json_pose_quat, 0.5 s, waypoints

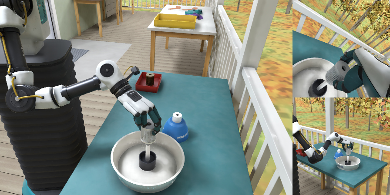R 485 -492 179, 21 -20 -96, 67 -68 29, 46, tips 14 15 124, 24 76 125, 6 76 125, -10 43 56, -22 41 51. Base. Camera 410 -1043 642, 10 84 -53, 99 -10 2
{"arm": {"position": [0.485, -0.492, 0.179], "rotation": [0.133, 0.915, 0.376, 0.060], "gripper": 0.046, "thumb": [0.014, 0.015, 0.124], "index": [0.024, 0.076, 0.125], "middle": [0.006, 0.076, 0.125], "ring": [-0.010, 0.043, 0.056], "little": [-0.022, 0.041, 0.051]}, "base": [0.000, 0.000, 0.000]}

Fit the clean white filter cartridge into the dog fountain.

{"arm": {"position": [0.485, -0.494, 0.133], "rotation": [0.132, 0.915, 0.375, 0.064], "gripper": 0.031, "thumb": [0.015, 0.033, 0.121], "index": [0.023, 0.067, 0.124], "middle": [0.006, 0.067, 0.123], "little": [-0.021, 0.041, 0.051]}, "base": [0.000, 0.000, -0.001]}
